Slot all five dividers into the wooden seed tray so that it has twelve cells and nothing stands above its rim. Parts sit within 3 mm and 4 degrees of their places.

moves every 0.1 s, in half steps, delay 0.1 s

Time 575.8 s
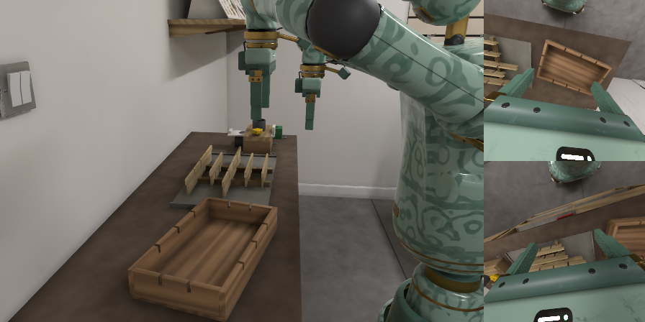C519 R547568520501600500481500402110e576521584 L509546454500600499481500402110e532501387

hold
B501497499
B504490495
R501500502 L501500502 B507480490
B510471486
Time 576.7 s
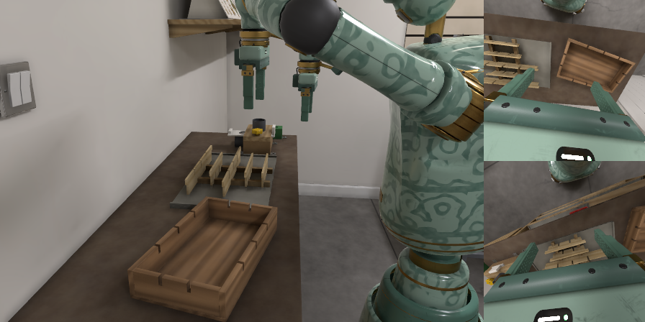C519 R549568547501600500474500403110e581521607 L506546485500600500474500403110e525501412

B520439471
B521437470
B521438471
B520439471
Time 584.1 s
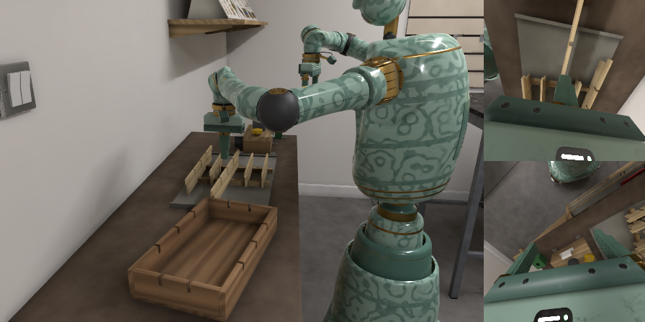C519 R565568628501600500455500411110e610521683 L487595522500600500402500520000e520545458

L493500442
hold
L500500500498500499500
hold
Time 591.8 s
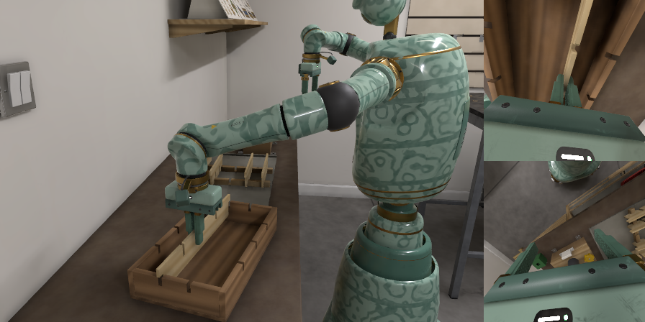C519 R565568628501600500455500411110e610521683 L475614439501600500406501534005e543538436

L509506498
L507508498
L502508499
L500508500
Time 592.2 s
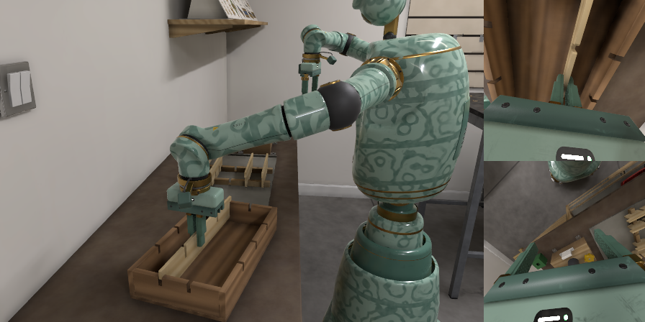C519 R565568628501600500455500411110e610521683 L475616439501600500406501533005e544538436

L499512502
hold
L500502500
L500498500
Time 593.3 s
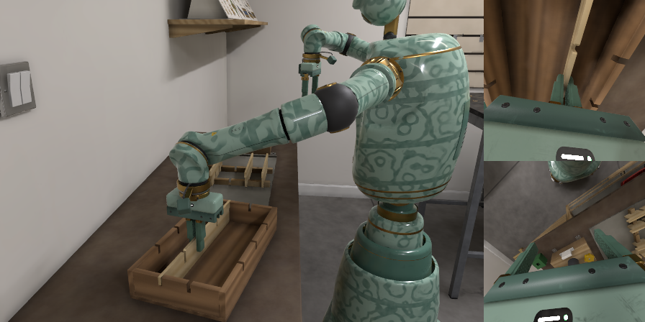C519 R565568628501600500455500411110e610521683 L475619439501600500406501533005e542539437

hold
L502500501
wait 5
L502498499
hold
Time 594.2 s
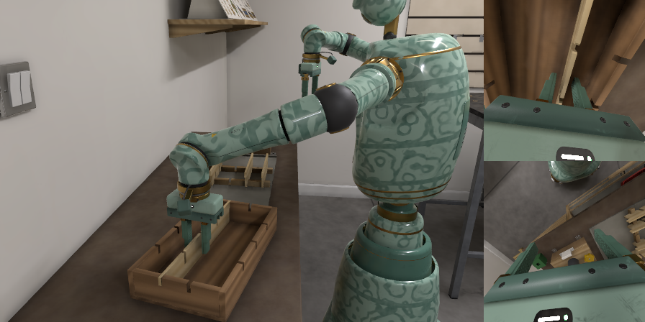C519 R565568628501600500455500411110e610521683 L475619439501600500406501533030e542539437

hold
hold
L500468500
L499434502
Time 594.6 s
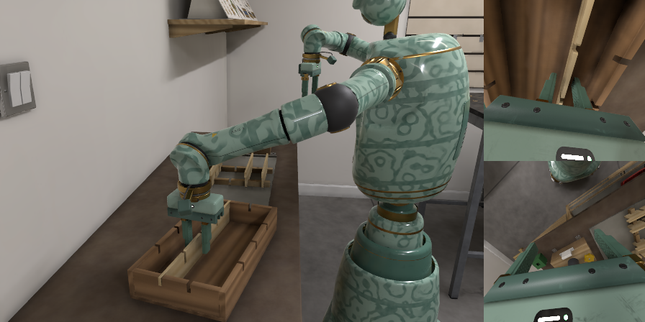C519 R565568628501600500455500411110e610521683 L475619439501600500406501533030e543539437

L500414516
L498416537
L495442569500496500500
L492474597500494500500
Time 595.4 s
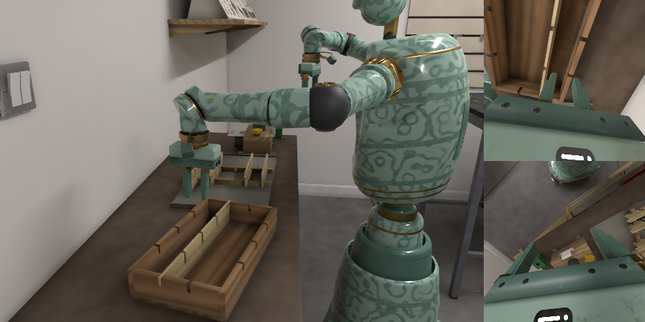C519 R565568628501600500455500411110e610521683 L472600469500600499404501529030e539539439

L490496611502494501500e453520541
L495502610501494498500
L491500609500496500500
L492500612502496501500
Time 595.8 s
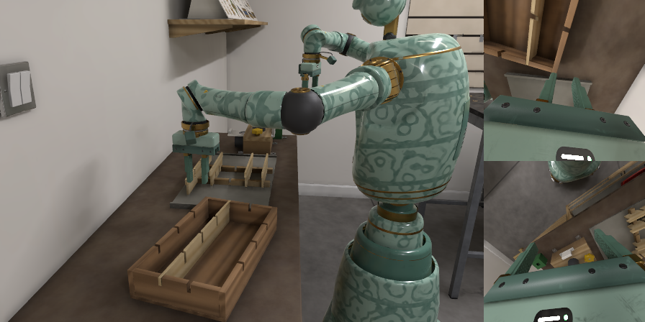C519 R565568628501600500455500411110e610521683 L470600493500600500403501525030e529543448

L493498610502494501500
L492498612500494500500
L491500609499496502500
L491500609501496502500
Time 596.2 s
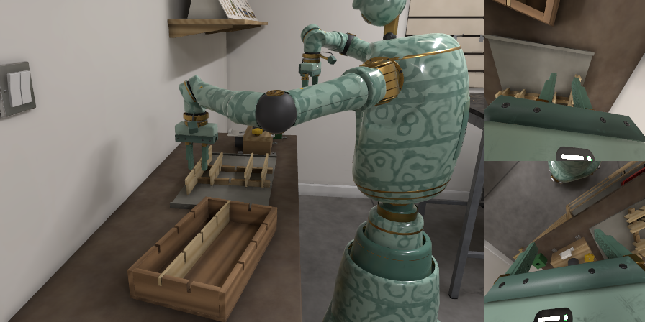C519 R565568628501600500455500411110e610521683 L468600517500600499402500521030e518547462

L493498610502494501500
L492498612500494500500
L493500610499496502500
L494502606501496502500
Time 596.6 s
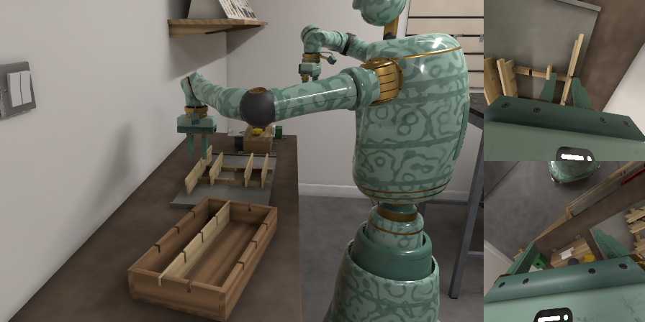C519 R565568628501600500455500411110e610521683 L465600542500600499401500517030e509548482

L496512584
L497522557502498501500
L497518526
L498508506
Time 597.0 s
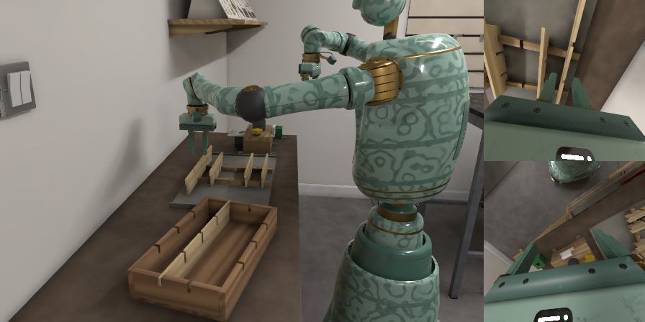C519 R565568628501600500455500411110e610521683 L464603558500600500401500515030e507550499

L500504500499500502500
hold
hold
L501498498
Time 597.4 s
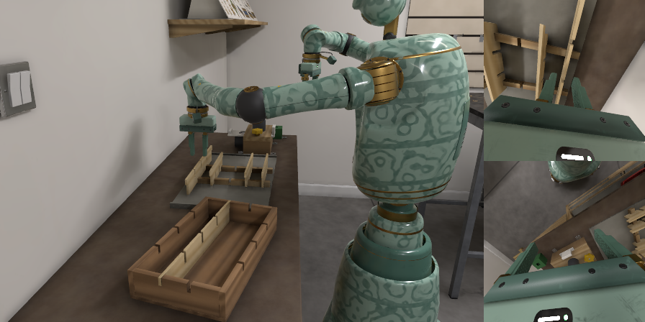C519 R565568628501600500455500411110e610521683 L464604558499600499401499515030e507550500

hold
hold
L501518496501498498500
L502538494
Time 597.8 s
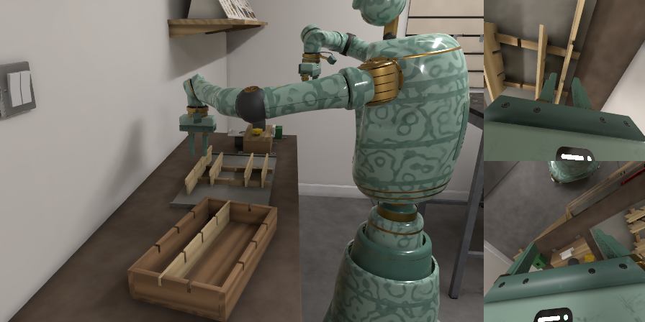C519 R565568628501600500455500411110e610521683 L464604558499600499401499515030e507550500

L499546496
L501544498
L500540500
L500534500
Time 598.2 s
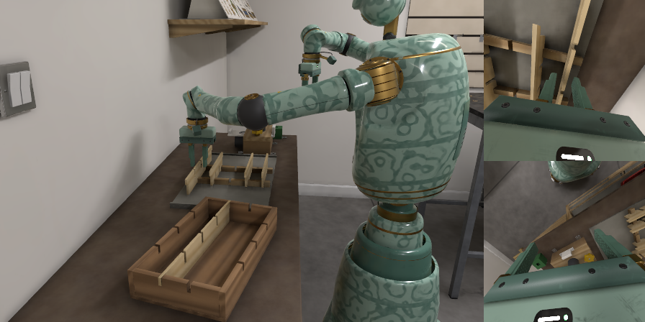C519 R565568628501600500455500411110e610521683 L464614557500600499401500514030e508555501

L502518501
hold
hold
L500498500500500500470
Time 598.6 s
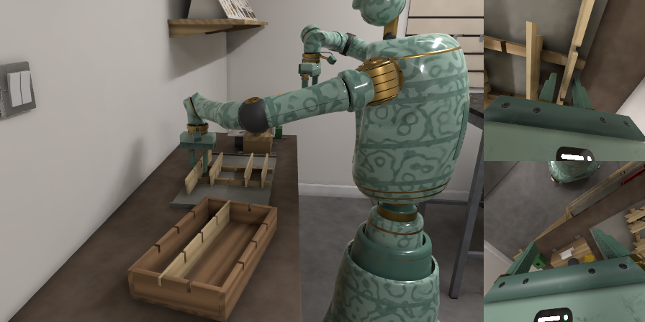C519 R565568628501600500455500411110e610521683 L464618557500600499401500514030e508557501

hold
hold
hold
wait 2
L501468498
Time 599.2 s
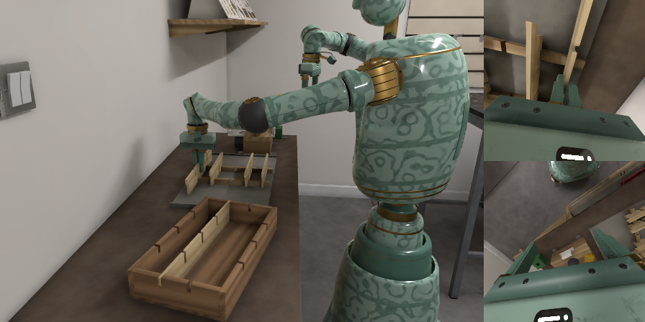C519 R565568628501600500455500411110e610521683 L463618558500600499401500514005e508557501

L501434498
L505410491
L506404477501500498500
L511428445501502498500
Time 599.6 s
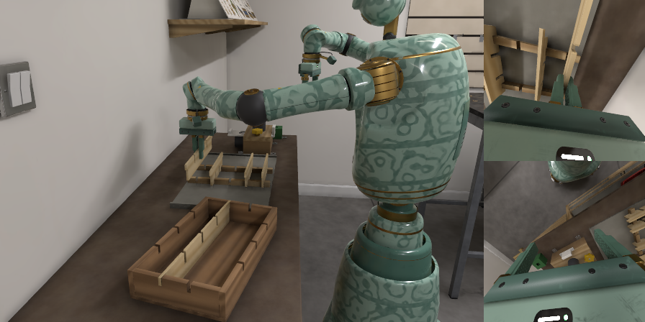C519 R565568628501600500455500411110e610521683 L464603556500600500401500514005e507552499

L516456411501504498500
L521482394501506498500
L522494388
L522500390499504498500
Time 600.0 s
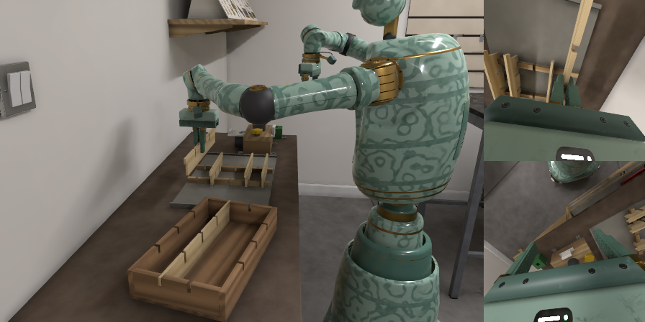C519 R565568628501600500455500411110e610521683 L468595537500600500402500517005e509547482

L522500390499506498500
L522500388498506499500
L522500388500506500500
L522498388
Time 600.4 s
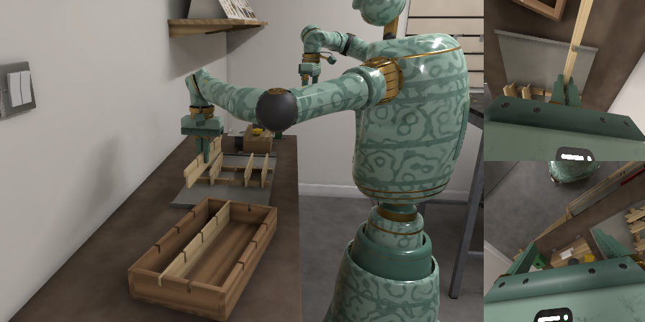C519 R565568628501600500455500411110e610521683 L473595514500600500402500521005e518546461

L522500388499504498500
L522500388499506498500
L522498390500506500500
L522498388500504500500
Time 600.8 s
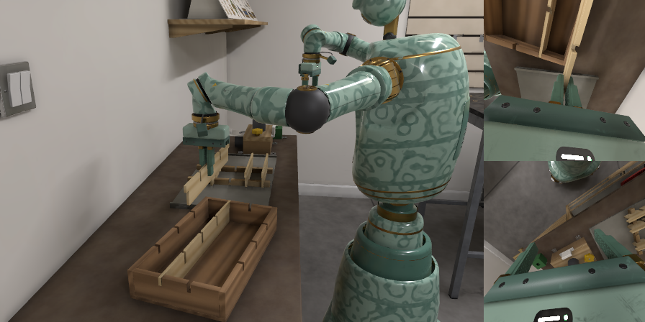C519 R565568628501600500455500411110e610521683 L478596489501600500403501525005e531542445

L522498390498504499500
L522498390498506499500
L521498392500506500500
L522500390500504500500
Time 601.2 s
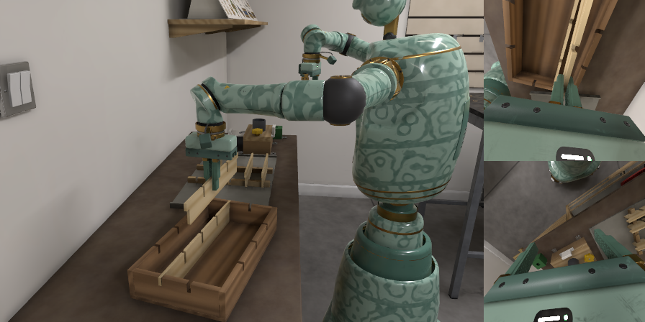C519 R565568628501600500455500411110e610521683 L483595466501600500404501529005e545535435

L522500390500504500500e548484478
L522498396498506499500e542490483
L520502404498506499500e535494487
L516520428
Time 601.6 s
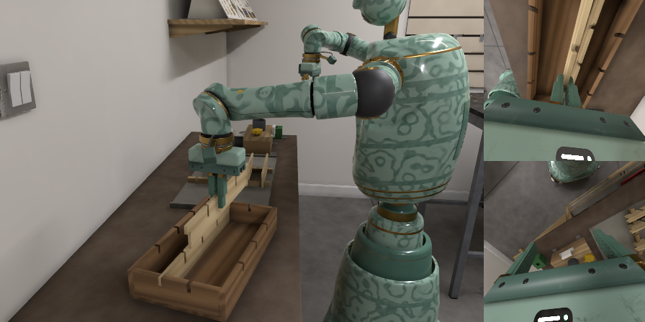C519 R565568628501600500455500411110e610521683 L487596442501600500406501533005e556531430

L509532459
L503528482
L501516496
hold
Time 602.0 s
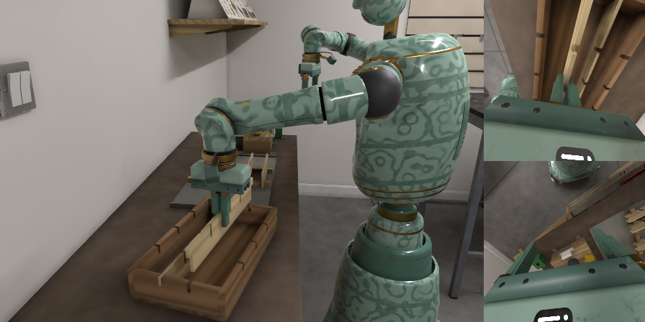C519 R565568628501600500455500411110e610521683 L489601434502600500406501533005e559531429

hold
L500500500
hold
hold
hold
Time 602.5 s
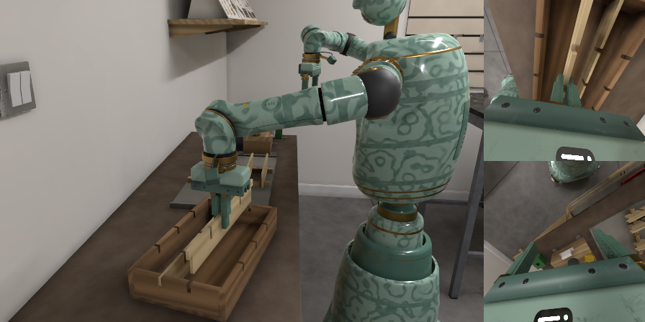C519 R565568628501600500455500411110e610521683 L489602434501600500406501533005e559531429

L500508500
L498518501501500502500
L498528501
L500536500
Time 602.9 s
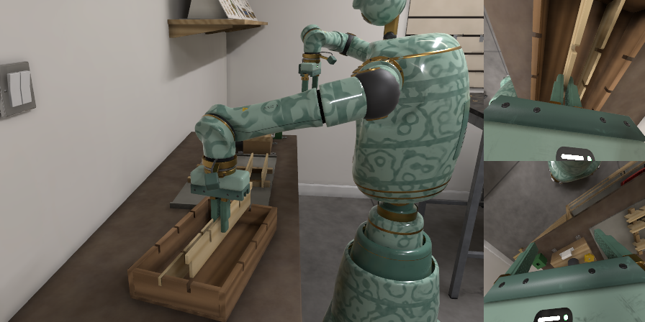C519 R565568628501600500455500411110e610521683 L489605435501600500406500533005e558531429

L500542500
L500542500
L500530500
L502514499
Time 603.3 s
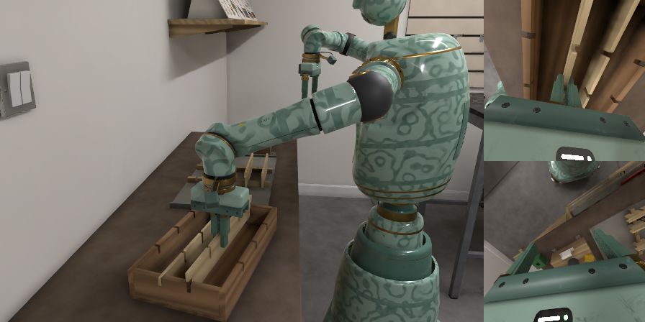C519 R565568628501600500455500411110e610521683 L489614435501600500406500533005e556533430

L506504500
L509506498
L504506499
L502506499
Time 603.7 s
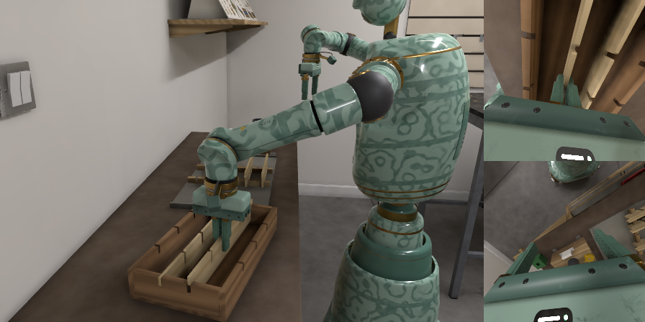C519 R565568628501600500455500411110e610521683 L489616434500600500406500533005e556533430

L500508500
L500512500
L499508502
L499502502
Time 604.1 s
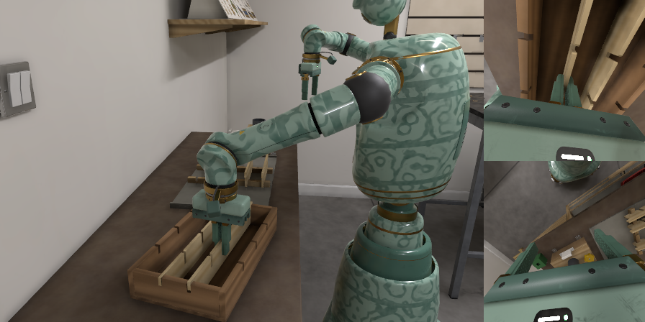C519 R565568628501600500455500411110e610521683 L489618434500600500406500533005e555533430

hold
hold
L500504500
L500508500500500500525
L500506500
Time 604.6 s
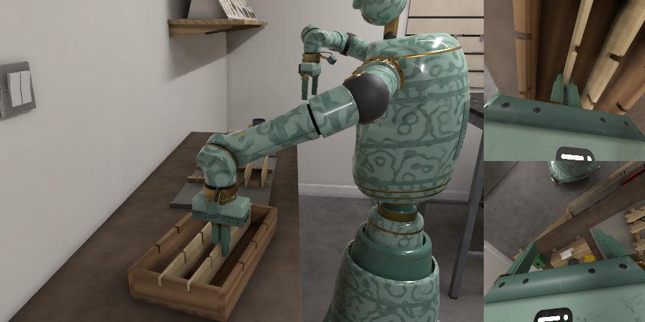C519 R565568628501600500455500411110e610521683 L489619434500600500406500533005e554534431

hold
hold
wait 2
L502470499
L502438501
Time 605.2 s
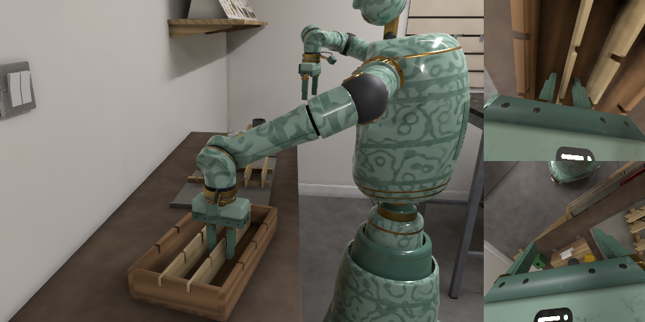C519 R565568628501600500455500411110e610521683 L489619434500600500406500533030e554534431

L503416513
L504414530
L510438561500498500500
L513470589501494498500e500502500
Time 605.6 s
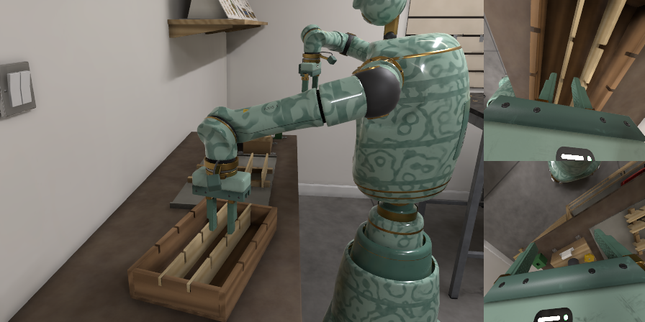C519 R565568628501600500455500411110e610521683 L489603438500600500406500533030e559530429

L515490604501494498500
L516498608501496498500
L517500611501496498500
L516500606500494500500
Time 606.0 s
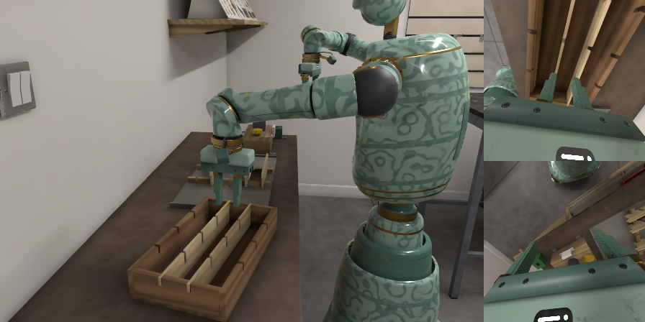C519 R565568628501600500455500411110e610521683 L492600459500600500405500530030e557531430

L516500606502494501500
L518500609502496499500
L516500608501496498500
L516500606500494500500
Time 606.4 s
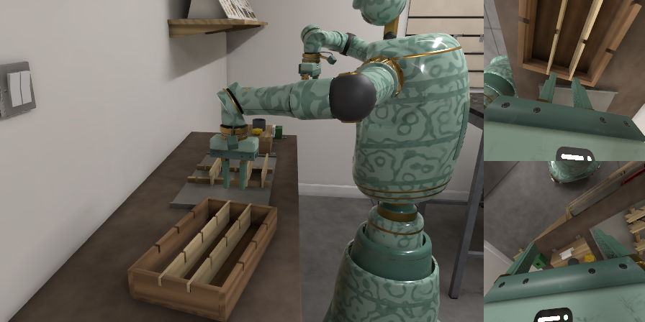C519 R565568628501600500455500411110e610521683 L495600482500600500403500526030e548534434

L516500606502494501500
L516500606502496499500
L516500606501496498500e434530559
L516498606500494500500e434522567
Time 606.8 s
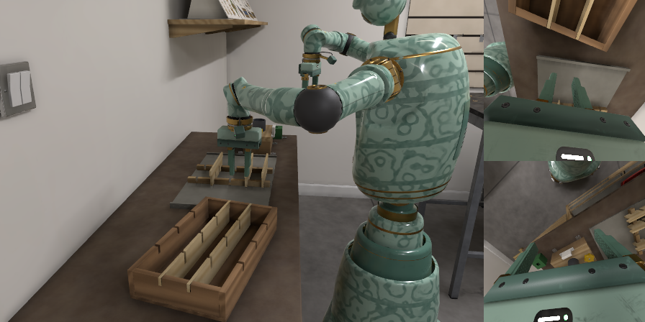C519 R565568628501600500455500411110e610521683 L498600505501600500403501522030e534542443

L516498606
L516500606502496501500
L516500606502494501500
L518498607500494500500
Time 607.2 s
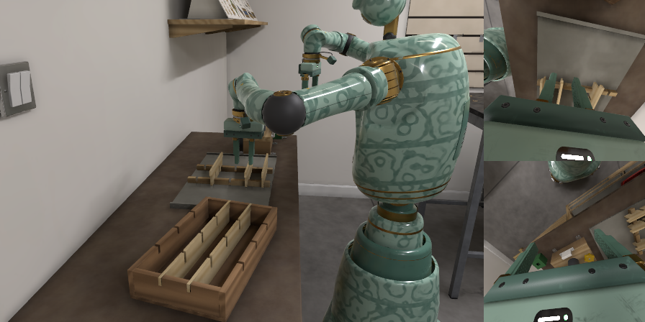C519 R565568628501600500455500411110e610521683 L501600529500600499402501519030e520547459

L516498606500496500500
L516500600502496499500
L514512578502496499500
L508522552
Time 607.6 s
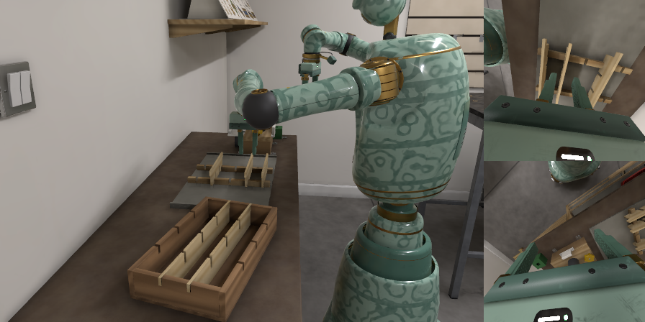C519 R565568628501600500455500411110e610521683 L505600552501600499401501515030e510549480

L506520524
L503510505
hold
hold
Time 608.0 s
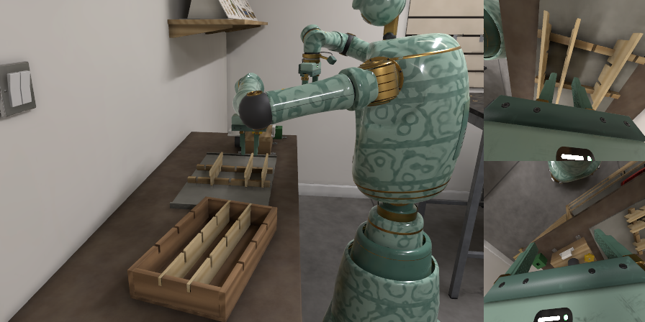C519 R565568628501600500455500411110e610521683 L506604559501600499401501514030e509551487

hold
L500518500499500502500
L500540500
L500548500
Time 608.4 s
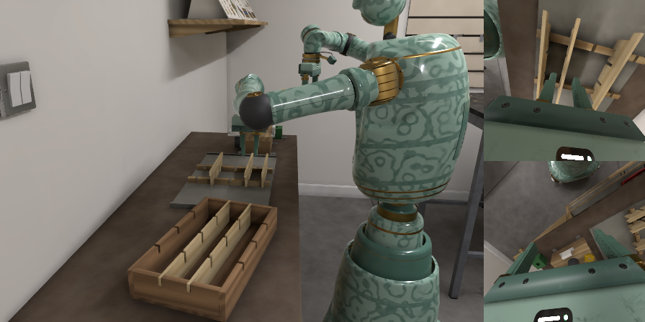C519 R565568628501600500455500411110e610521683 L506605559500600499401500514030e509552487

L500548500
L502542499
L501534498
L500520500
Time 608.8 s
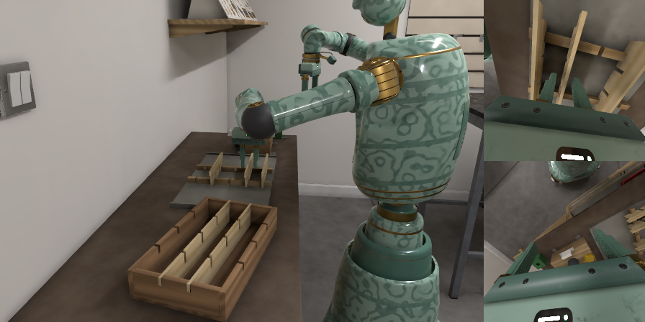C519 R565568628501600500455500411110e610521683 L506616559500600499401501514030e510558487

hold
hold
L501498498500500500470
hold
